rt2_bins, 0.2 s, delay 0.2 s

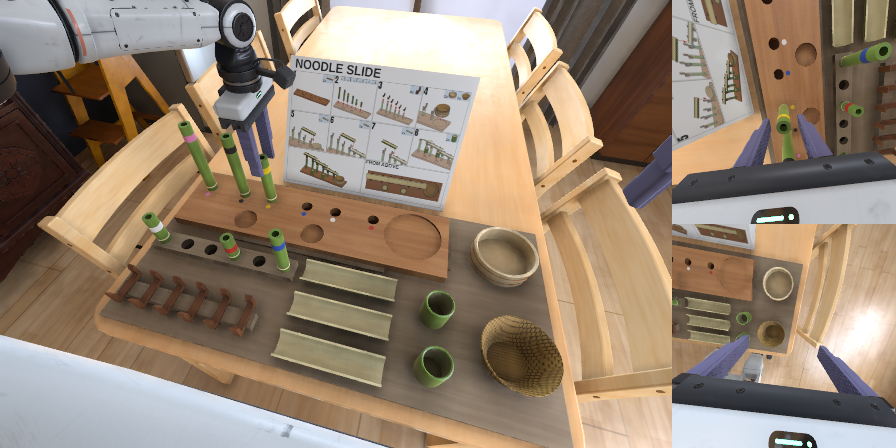R 409 -285 1074, 0 0 -100, 0 -100 0, 128. L 587 290 860, 0 0 -100, -100 1 0, 50. Base. Head 14 52. Camera 143 18 1280, 60 15 -79, 24 -97 0

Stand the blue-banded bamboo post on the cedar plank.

0 128 128 128 128 128 128 0 106 119 153 128 128 128 155 128 128 128 128 128
